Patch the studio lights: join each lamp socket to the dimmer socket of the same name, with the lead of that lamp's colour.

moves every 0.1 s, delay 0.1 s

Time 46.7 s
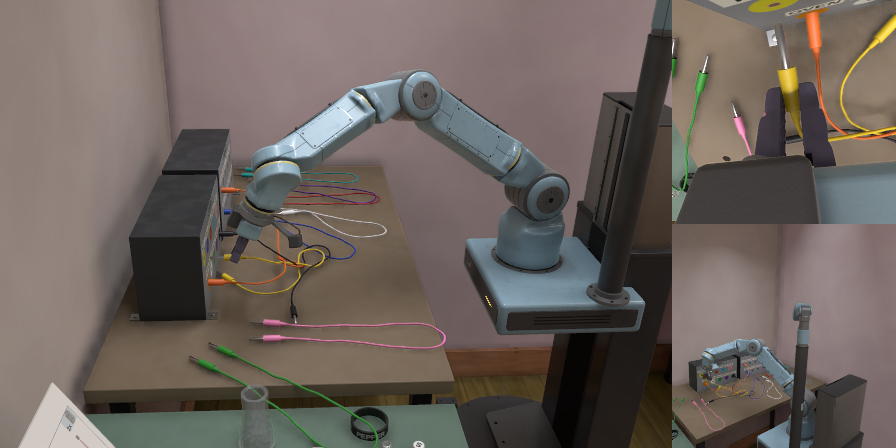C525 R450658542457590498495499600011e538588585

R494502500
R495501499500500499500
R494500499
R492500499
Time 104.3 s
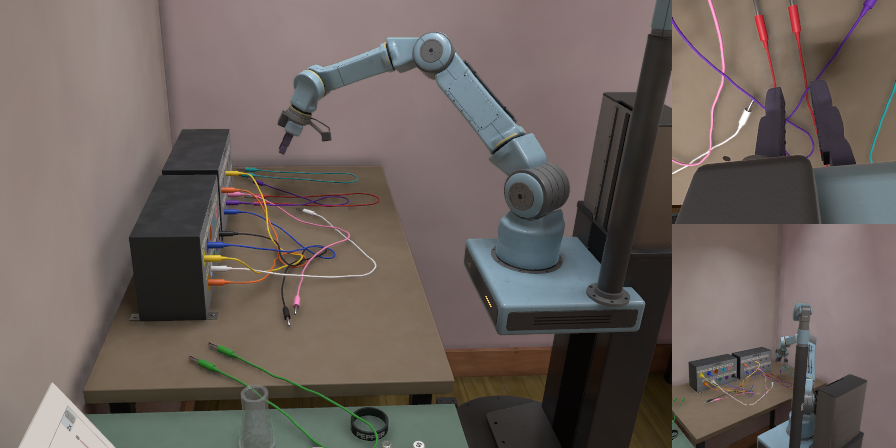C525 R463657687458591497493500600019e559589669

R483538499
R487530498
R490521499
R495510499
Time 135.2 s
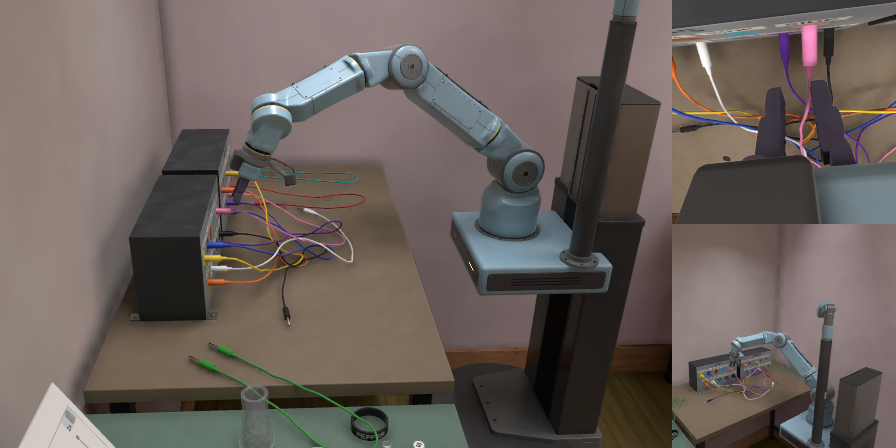C525 R446649593459591491478499598019e537583634

R510500486500483500500
R511500485499483500500
R511500486499483500500
R510500487500483500500
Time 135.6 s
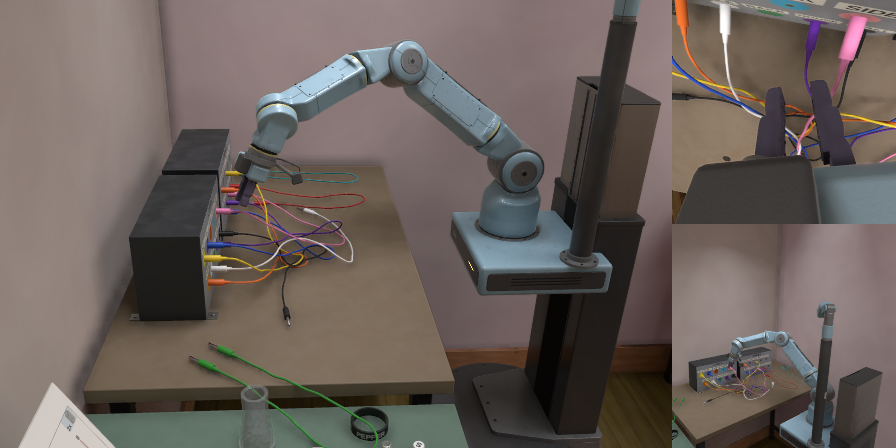C525 R450649587462591482456500590019e537583636

R511500486500483500500
R511500486500483500500
R511500486500483500500
R511500486500483500500
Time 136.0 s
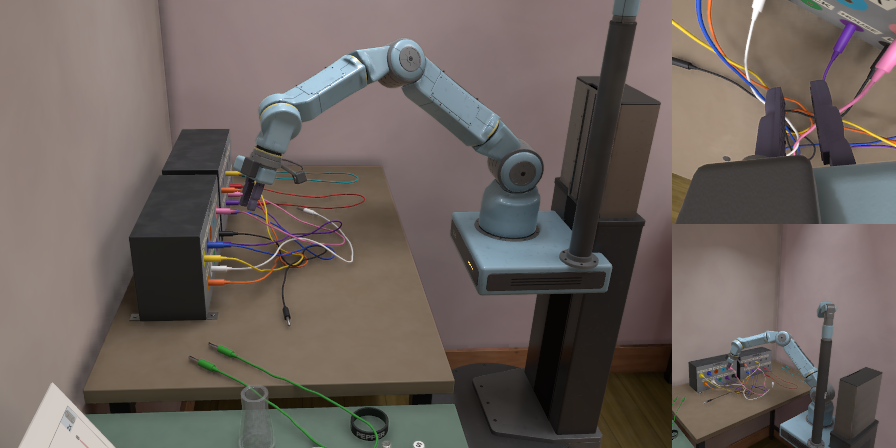C525 R455649580469591472432499574019e536583640

R511500487500483500500e494506508
R512500487499483499500
R511500487499483499500
R511500486500483500500
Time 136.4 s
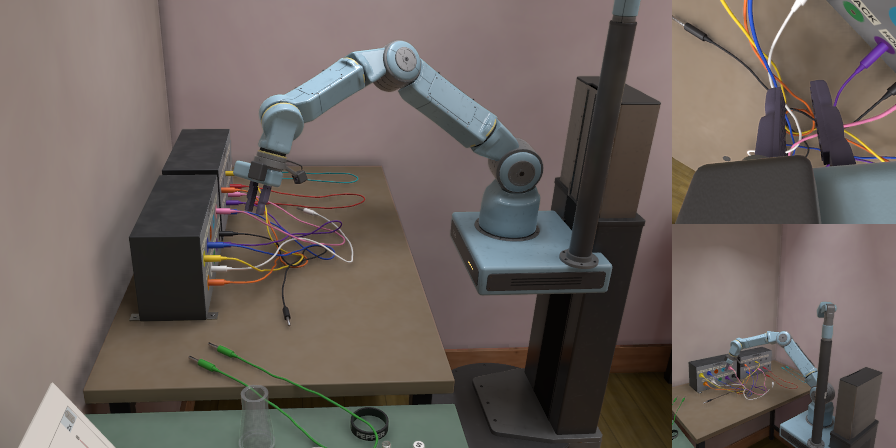C525 R459649575476591465418500557019e534585642

R512500486500483500500
R512500486500483500500
R511501487500483500500
R512500486500482500500
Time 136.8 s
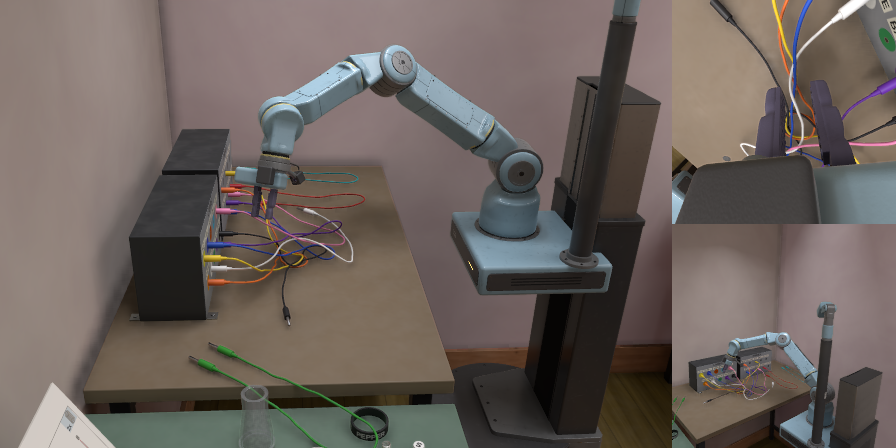C525 R464649569486591461406500533019e532588642

R512500487499483500500
R511501487499483500500
R510501488500483500500
R510501489500483500500
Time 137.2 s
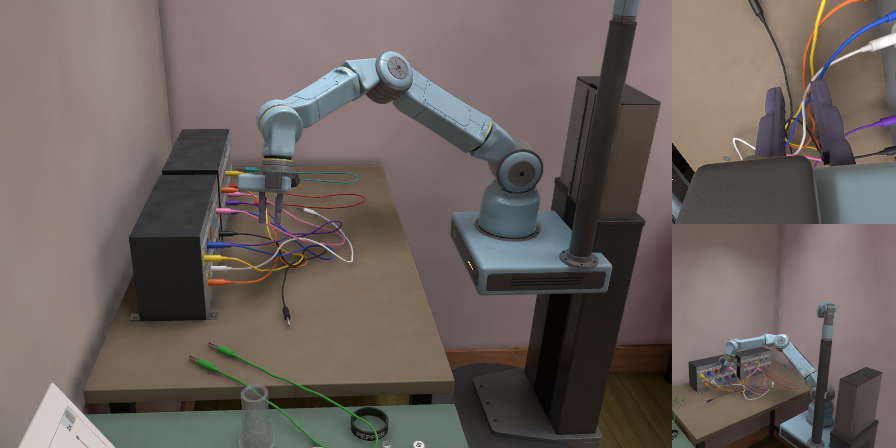C525 R469649563498591458400500505019e529592640

R509503489500483500500
R509507487500485500500
R510513484500489500500
R510524481500494500500
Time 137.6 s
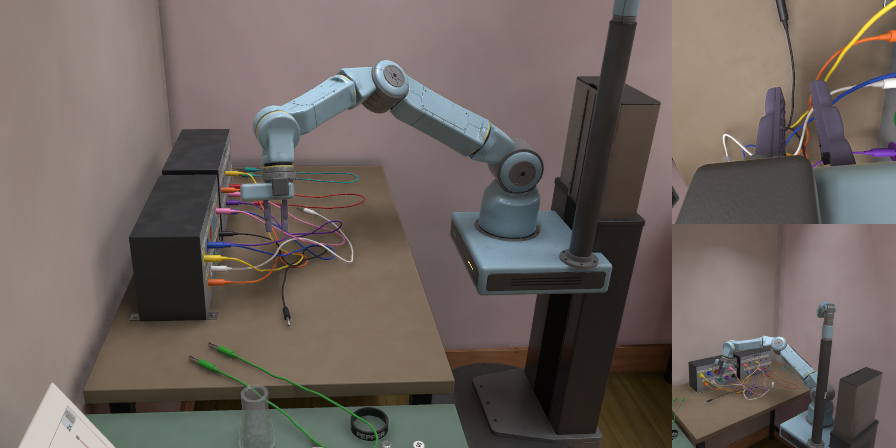C525 R473652558506591459401500484019e527596637

R507534481
R505538481
R504537483
R503531486
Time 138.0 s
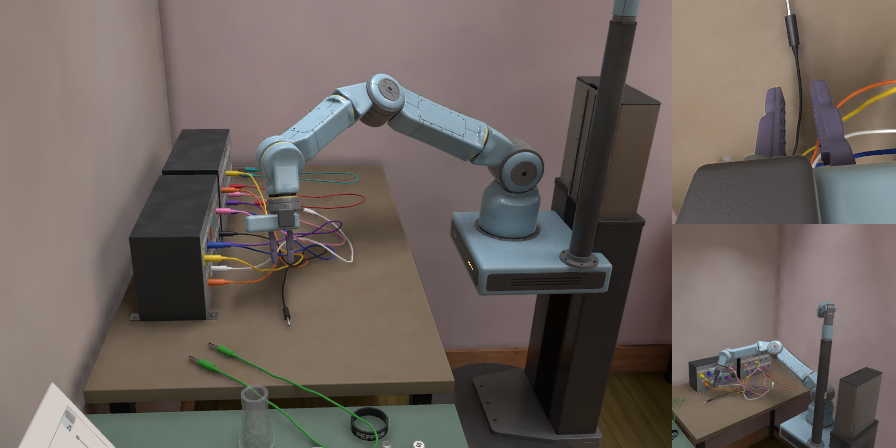C525 R476666550508591459402500481019e525603632

R502522490
R501511495
hold
hold
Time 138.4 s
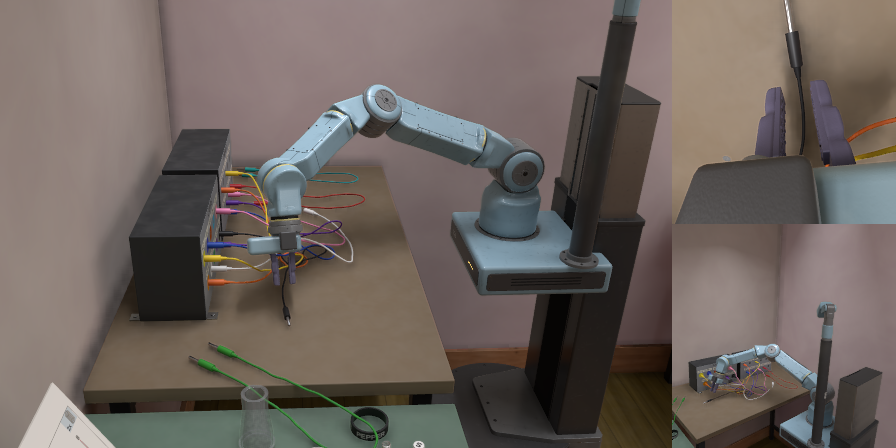C525 R477674546508591459402500481019e523608628

hold
R501508497
R502518493e496513497
R503525489
R502525488
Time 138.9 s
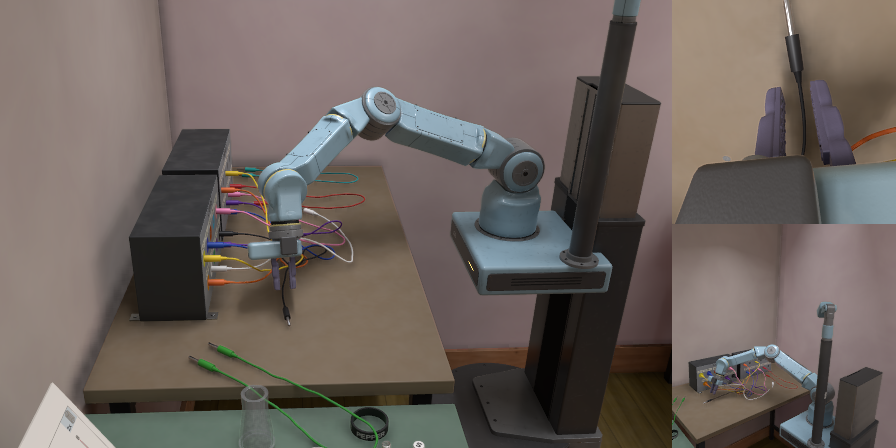C525 R477678545508591459402500481019e522610627

R503521489
R502516492499500500480
R499509497
R497502499
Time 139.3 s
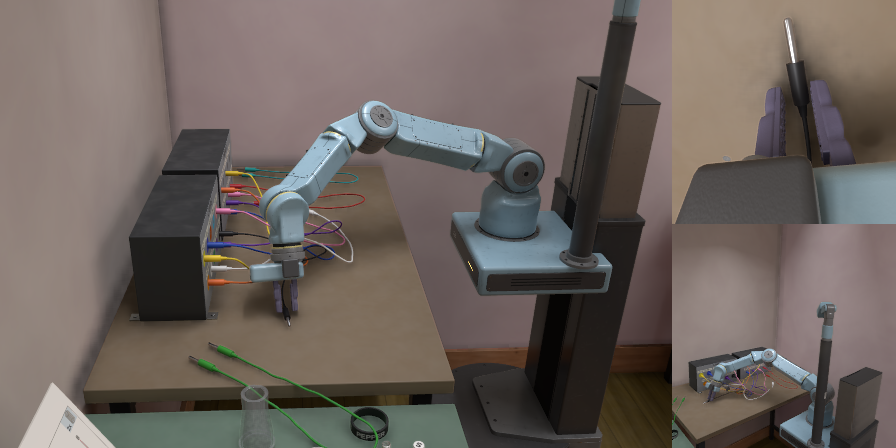C525 R478687540508591458402500481019e521617624

hold
hold
hold
hold
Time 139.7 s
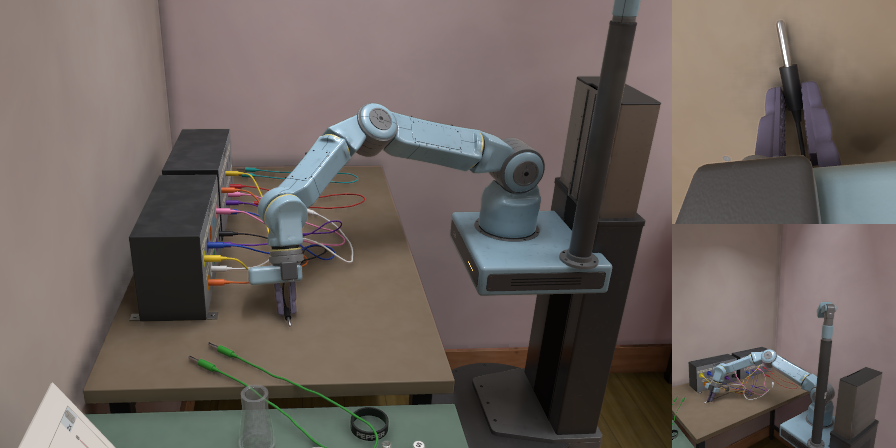C525 R477688540508590458402500481012e521618623

hold
hold
R501490502
R503479505500501500500
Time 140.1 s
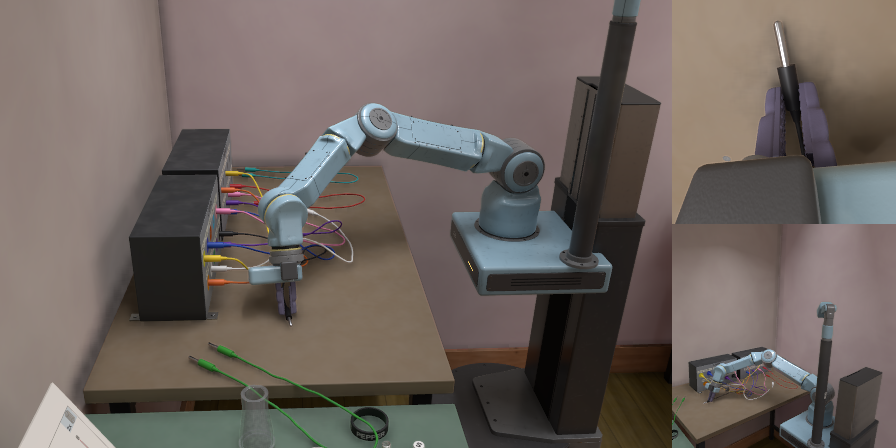C525 R477688540508590458402500481011e521618623

R504468509500502500500
R505463511501504500500
R505467510501509500500
R504473508500514500500
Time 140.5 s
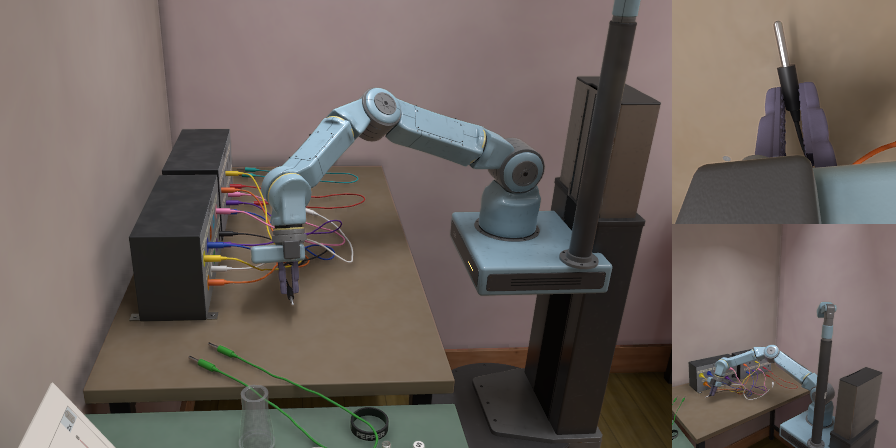C525 R479675543506591458401499485011e523608627

R503476509500517499500
R503475509500517500500
R503475510500517500500
R501476514500517500500
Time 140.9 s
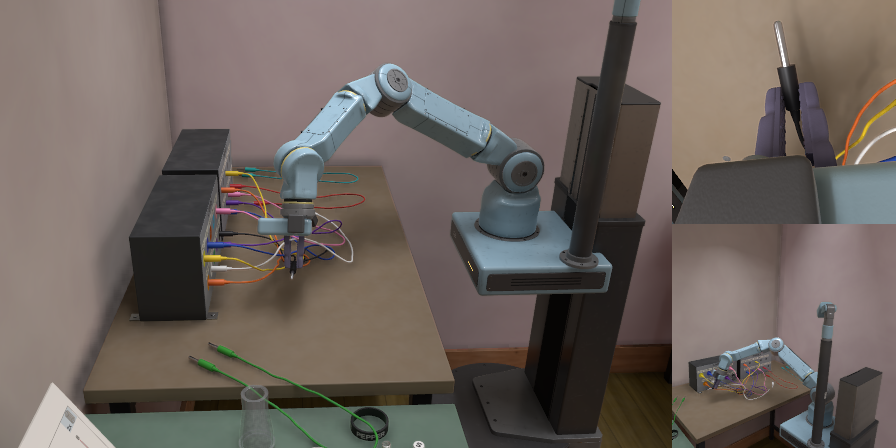C525 R481662547495591458401499511011e531592632

R499478520500517500500
R498480524501517500500
R497486524501516500500e514480512
R494492524500517500500
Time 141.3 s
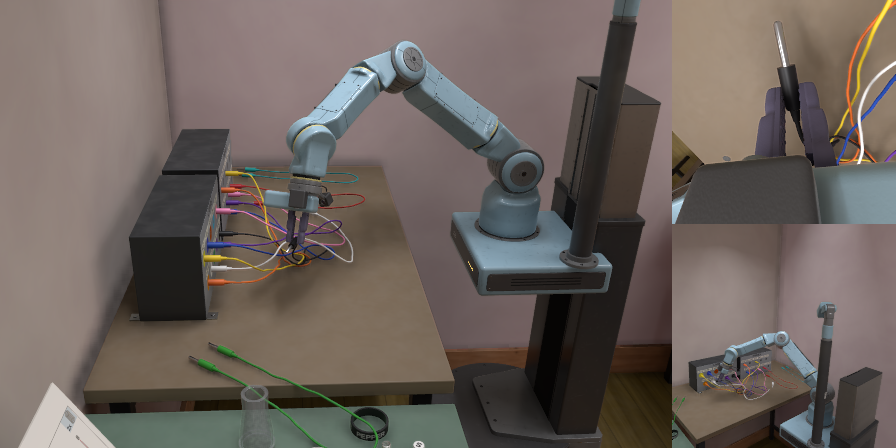C525 R481653556484591461407500536011e539581637

R491497530500517500500
R490499536500517500500
R488500541500517500500
R488500541500517500500
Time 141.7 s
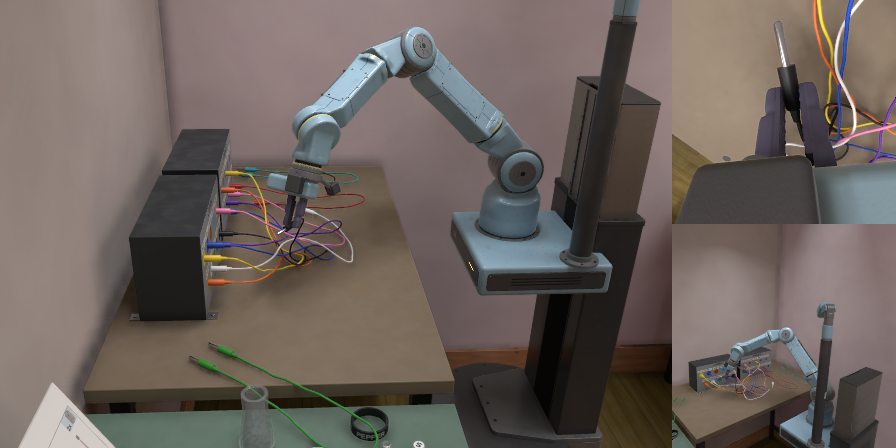C525 R477652570475590466419500559011e544575642

R488500541501516500500
R488500542500517500500
R488500542500517500500
R489500542500517500500
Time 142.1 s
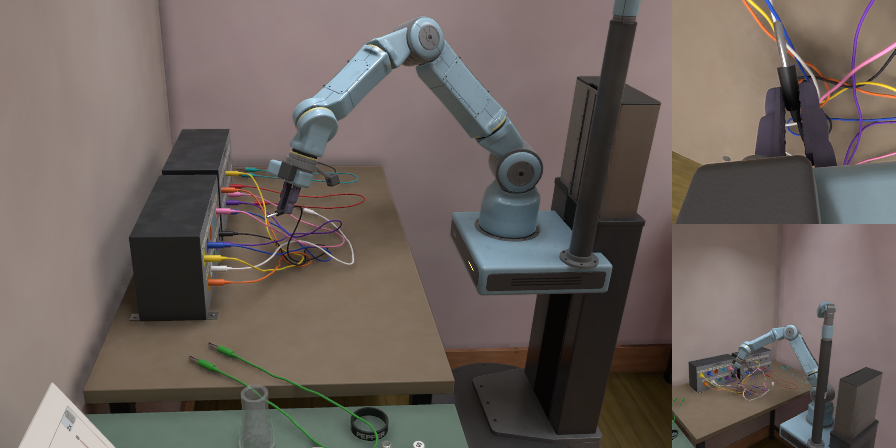C525 R472652589467590473437500577011e548570647

R488500541500517500500
R489501542500517500500
R488500542501517500500
R488499542501517500500
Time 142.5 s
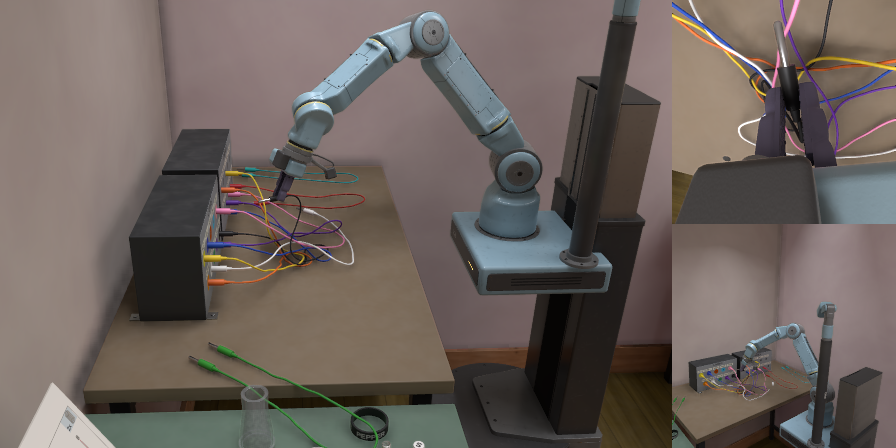C525 R468652604462590481455500590011e551568649

R489500541500517500500
R489500542500517500500
R489500542500517500500
R489500542500517500500e498502508
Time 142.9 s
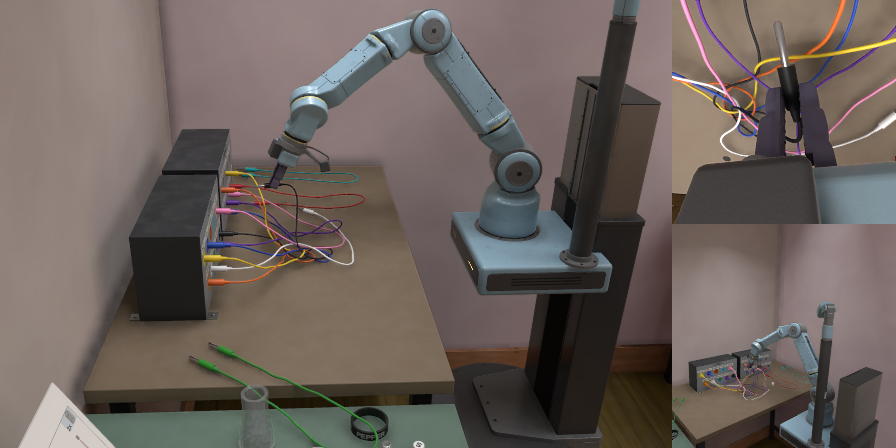C525 R463652623458590491480500598011e552567651

R489500541500516500500
R490500539501515500500
R492500531501512500500
R494499522500509500500
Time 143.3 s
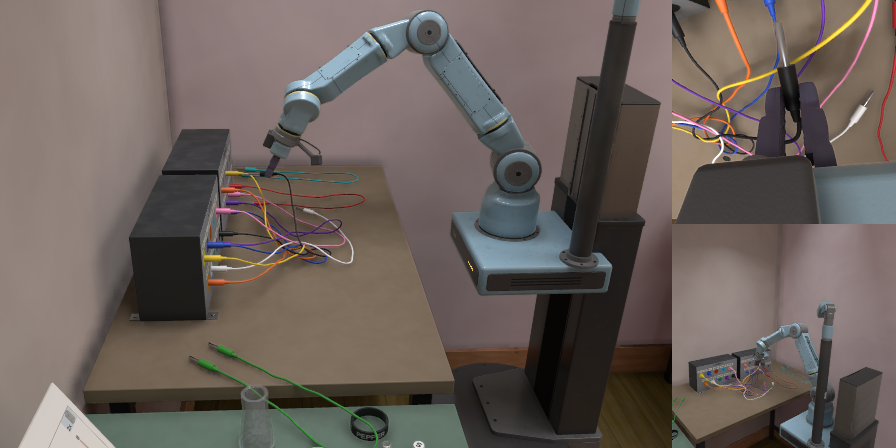C525 R458652643457590503507500600011e551568655

R497500513500505500500
hold
hold
R500500499500500500500
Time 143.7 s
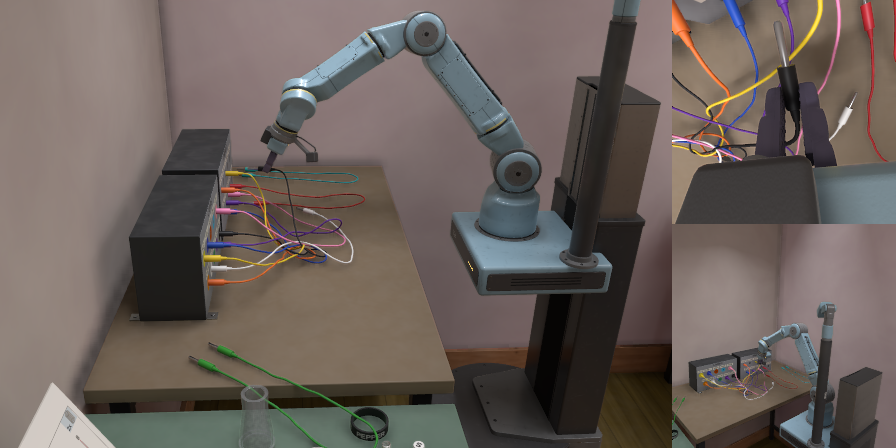C525 R457652647458590506513500599011e551568655

R500499501
R499495506
R497492514500499500500
R492493525500495500500
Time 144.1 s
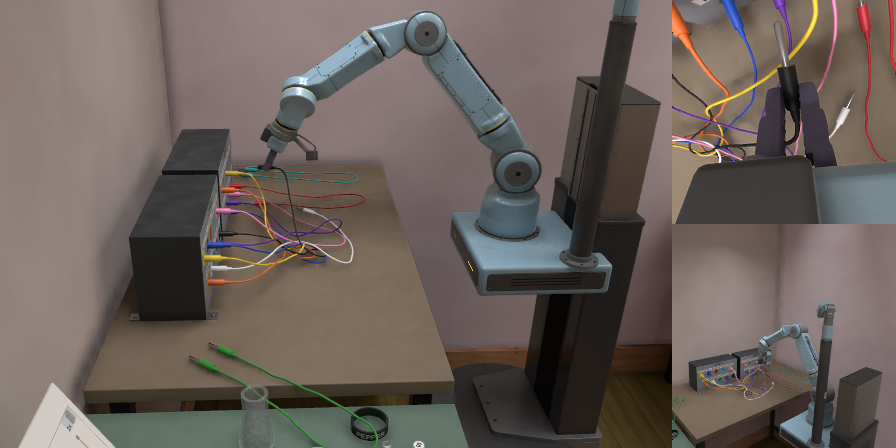C525 R457650649458590506513500599011e551568656

R487497533500491500500
R483500539499489500500
R482503539499490500500
R481512532500493500500
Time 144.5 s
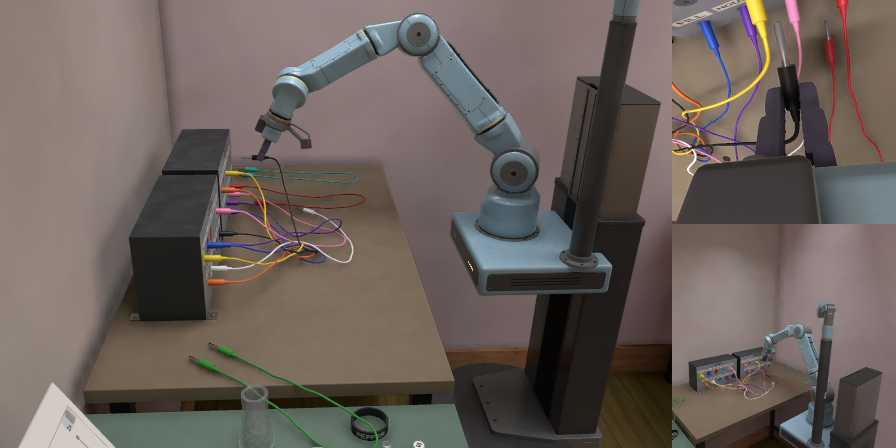C525 R451649664458591500500500600011e549571667

R482520519500496500500
R486521508
R491517504
R495509500
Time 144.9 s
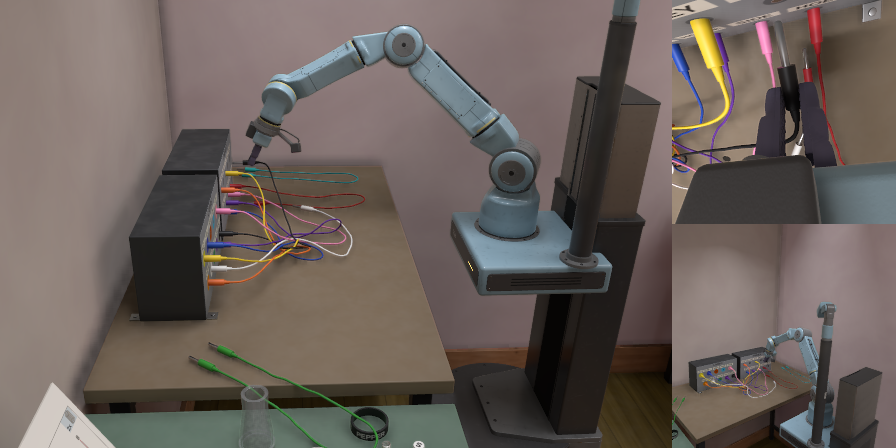C525 R444657671458591497495500600011e542580675

hold
hold
hold
R498500501501501501500
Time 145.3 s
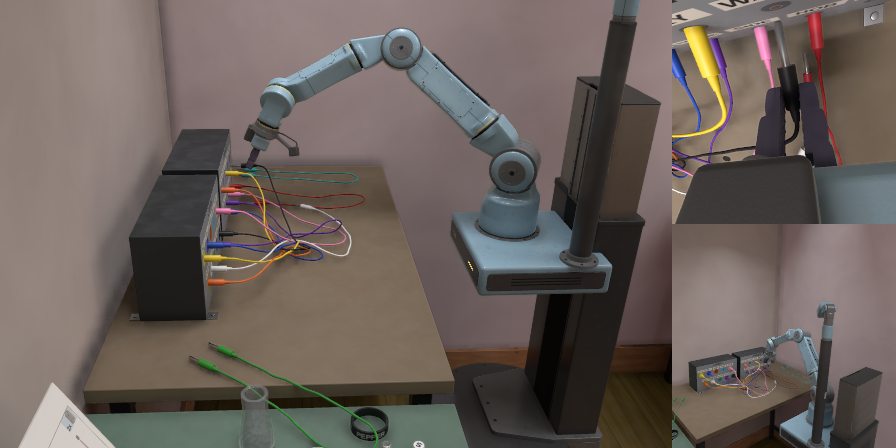C525 R443659671458591498495500600011e541582675

R494500501
R492500500
R491500500
R489499499
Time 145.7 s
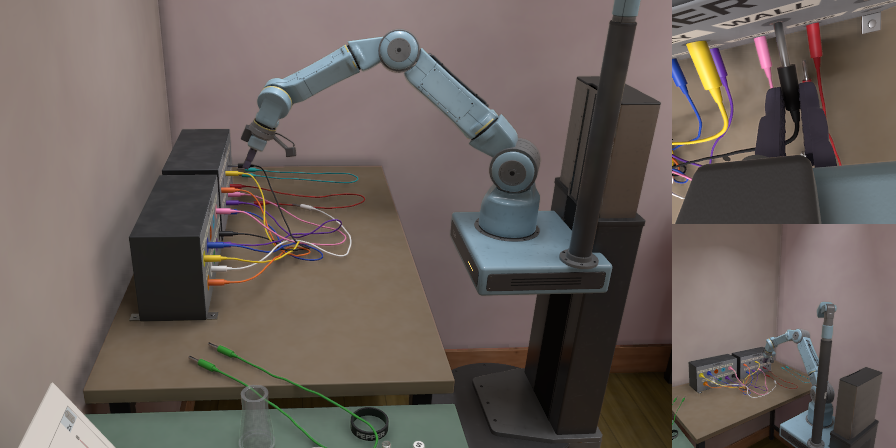C525 R441658671457590499496499600011e539583674

R485500499
R484500499
R482500500
R483501500500500501500
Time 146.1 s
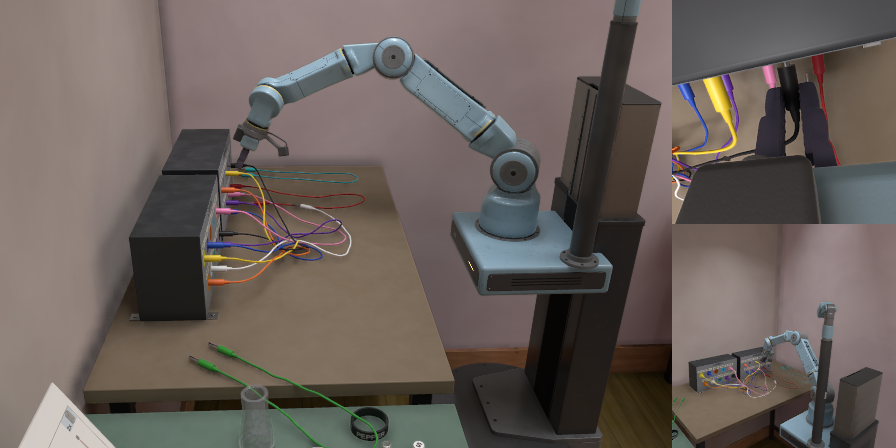C525 R436658671458591499496500600011e536587673

R483501500
hold
R488500500
hold
hold
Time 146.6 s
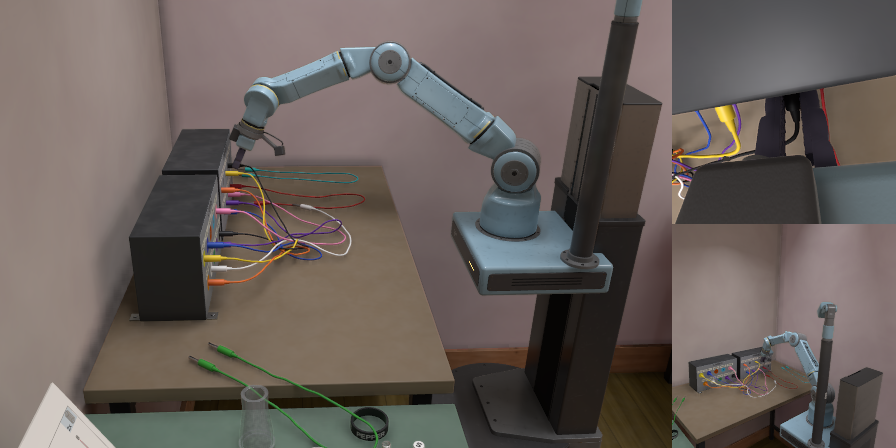C525 R434659671459591498496500600011e533590672

R494500500
R500500501500500503510
R500500501500500503508
hold
hold
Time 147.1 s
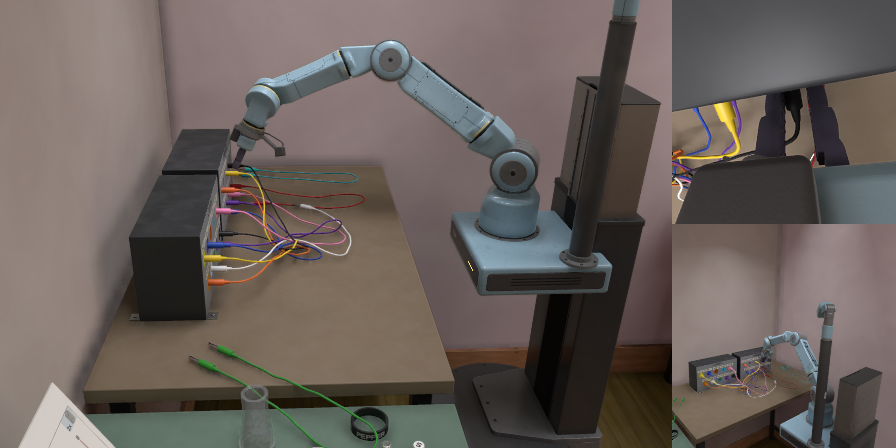C525 R434659671457590498496500600019e534588673

hold
hold
R504490500
R509481499
R512476499
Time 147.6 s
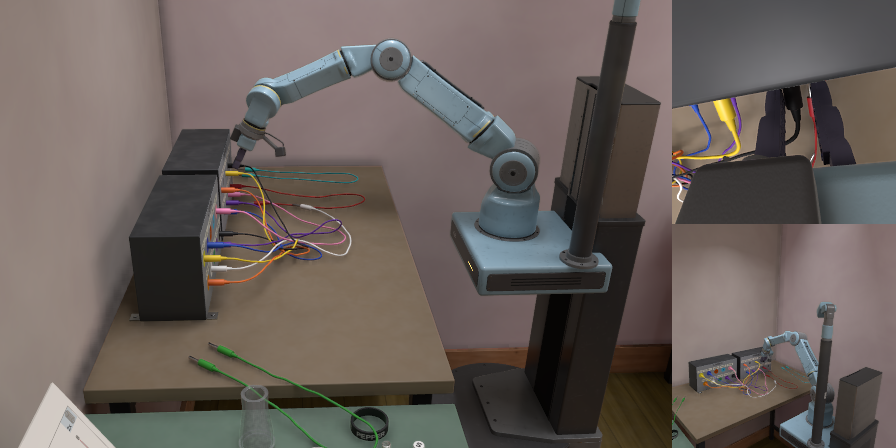C525 R435657671457590498496500600019e535587673

R510480499
R505489500
R502496500
hold
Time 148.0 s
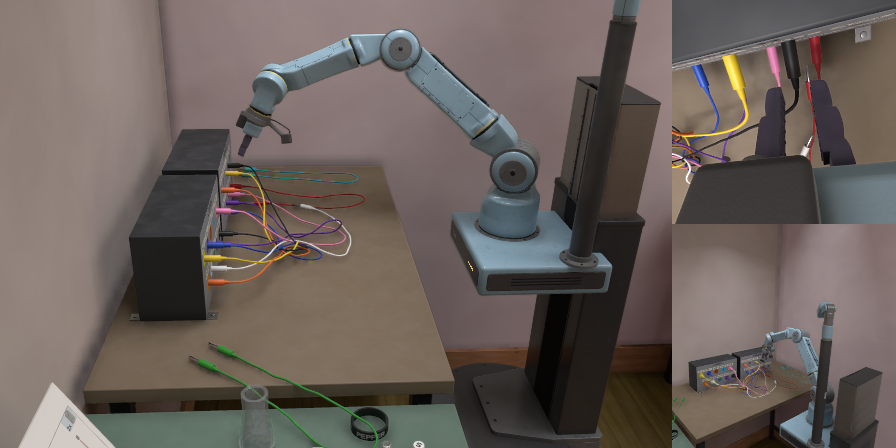C525 R439649671457590499496500600019e540582672

hold
B500501500
B500506500
B500515500
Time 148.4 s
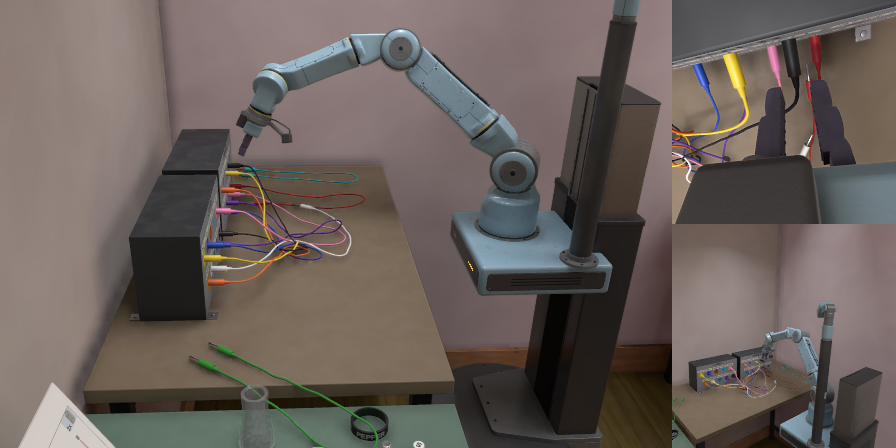C525 R439649670457590499496500600019e540582672

B500525500
B500535500
B500544499
B500552499
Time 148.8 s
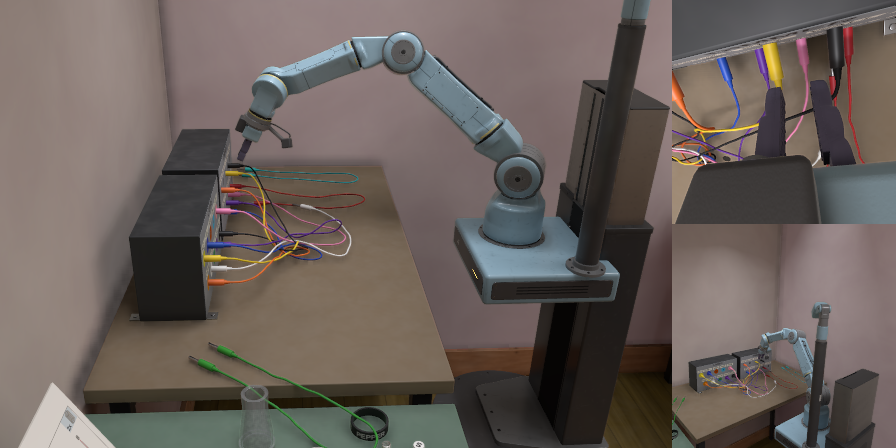C525 R440649656457590499496500600019e541582657

B500558499
B501562500
B501563500
B500564499
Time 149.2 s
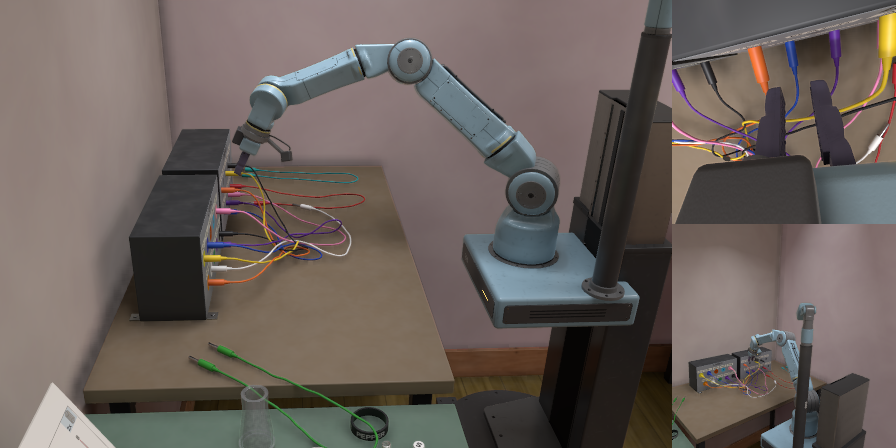C525 R441649633457590499497500600019e542582638

B500564499
B500562499
B500556500
B500550500
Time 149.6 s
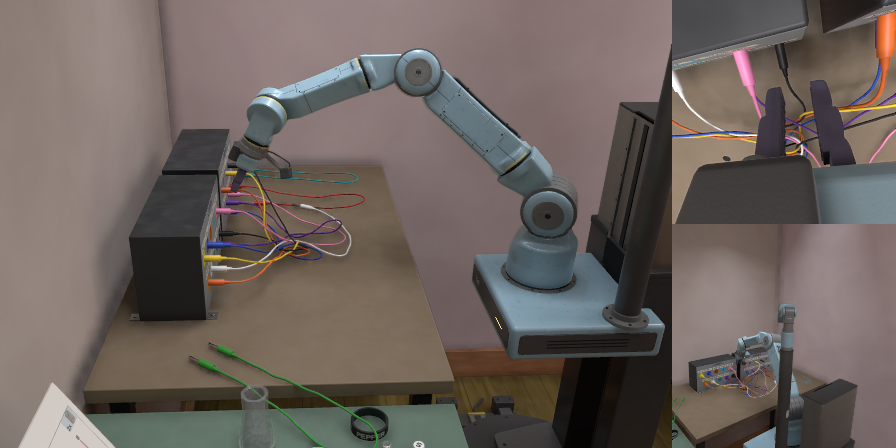C525 R443649606457590499497500600019e543582610

B500543500
B500534499
B500525499
B500515500
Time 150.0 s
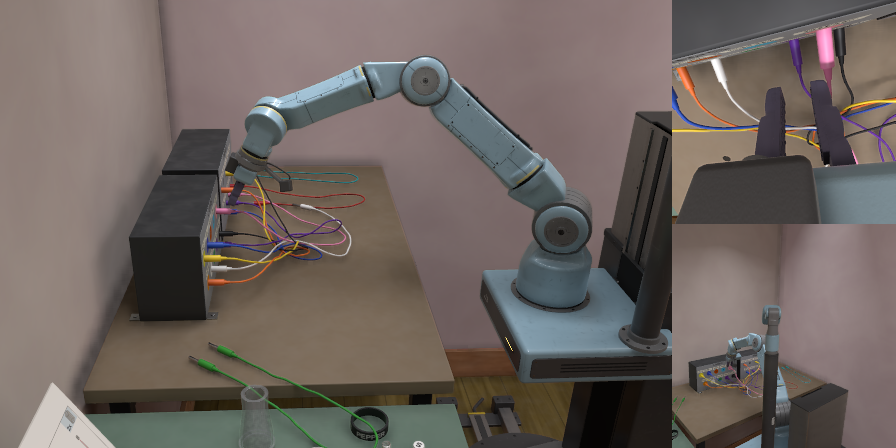C525 R444649588457590499497500600019e545582588

hold
hold
hold
hold
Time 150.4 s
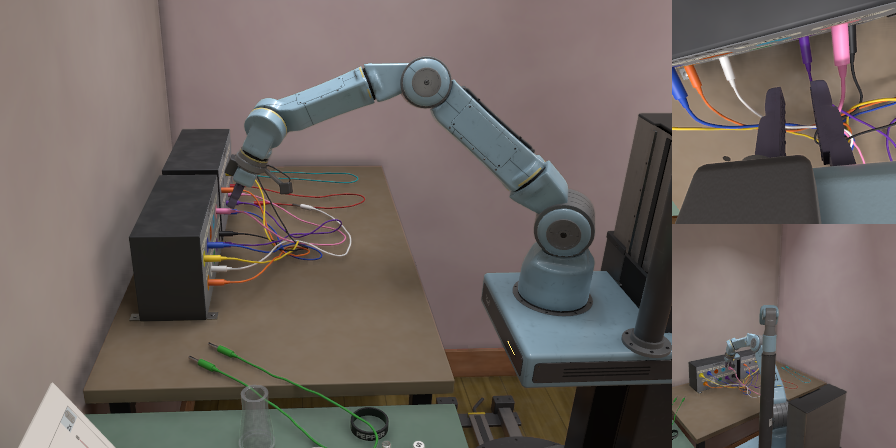C525 R444649587457590499497500600019e545582587

hold
hold
R502500490500501500500
R505500478500503500500
R507500465500505500500
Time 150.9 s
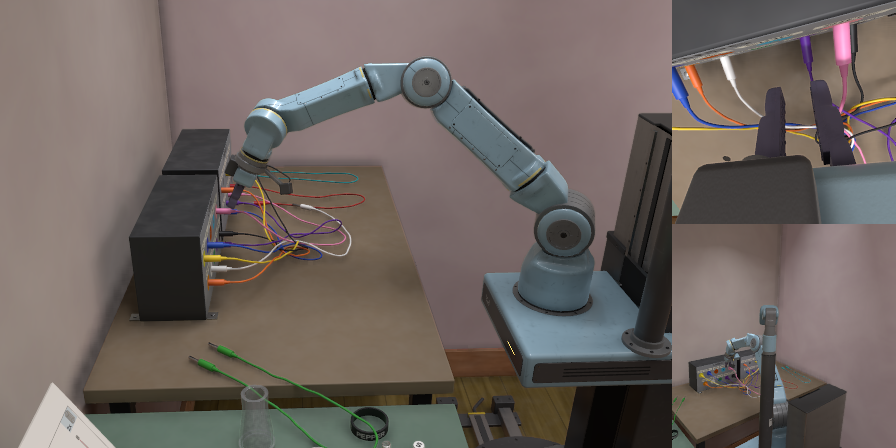C525 R444649585457590499497500600020e545581586

R509500458500506500500
R510500452500506500500
R511499450500506500500
R510500451500507500500
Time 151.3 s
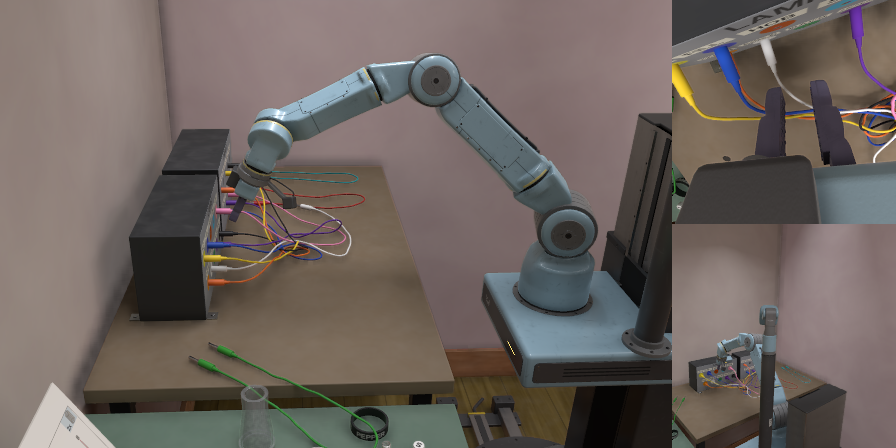C525 R447649567457590502506500600019e546577574

R510500450500507499500
R511500450501507499500
R511500451501507500500
R511500451500506500500
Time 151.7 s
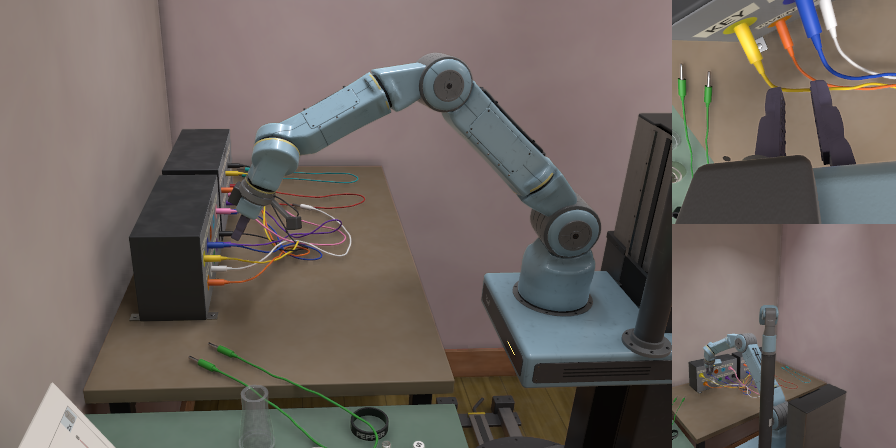C525 R452649545458590507516500599019e548575558

R510500450500506500500
R510500450500507500500
R510500450500507500500e502507471
R510500451500506500500
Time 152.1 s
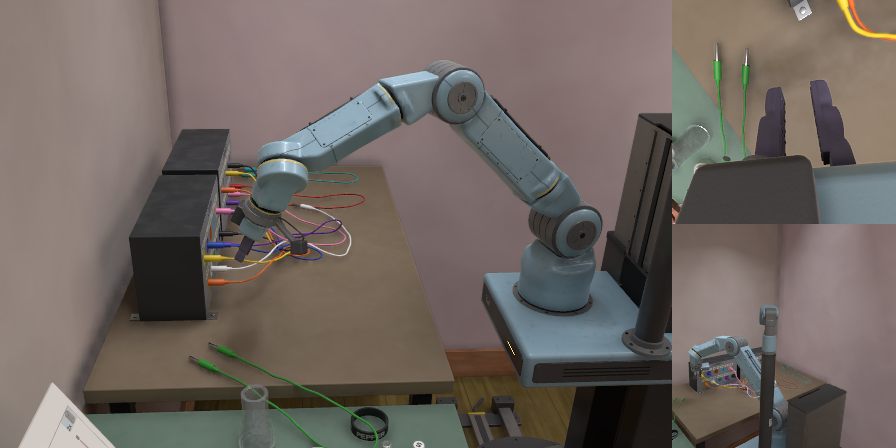C525 R456649523458590511526500597019e550576543

R510501451500506499500
R510501449500507499500
R506501451500506500500
R497508458500504500500
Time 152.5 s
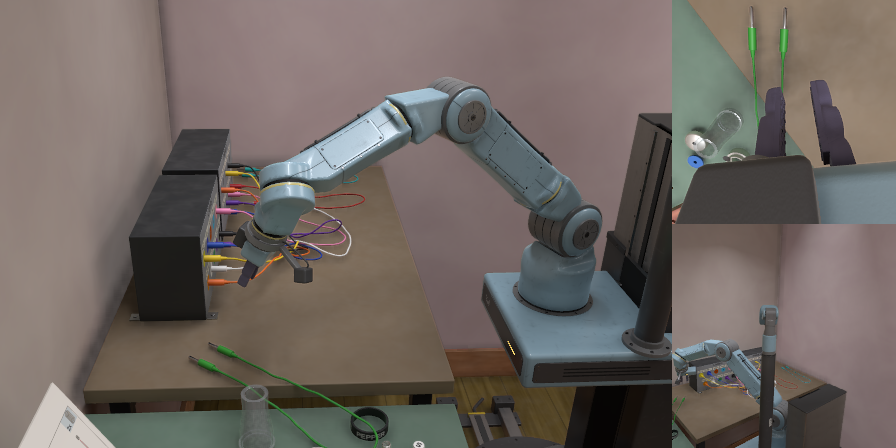C525 R460649501460591515536500593019e550581530

R488518467
R483529484500500500500
R482535499
R483537506
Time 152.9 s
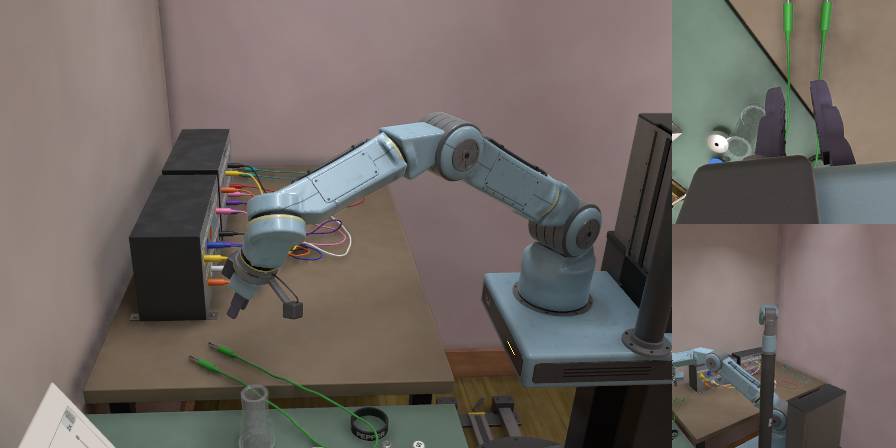C525 R456658488461590517539499592019e543596520

R484536506
R488529505
R491520504
R495510502
